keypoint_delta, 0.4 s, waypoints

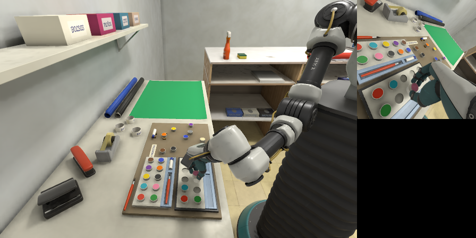R 53 460 411, 0 100 0, -45 0 89, 17, tips 15 30 124, 24 62 125, 6 62 125, -10 42 56, -22 41 51. Base. Camera 1374, -1 52 85, 100 1 0

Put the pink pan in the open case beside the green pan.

R500518466494500512507500486t501512496i499494498m500493498r500499500l500500500 B500500500
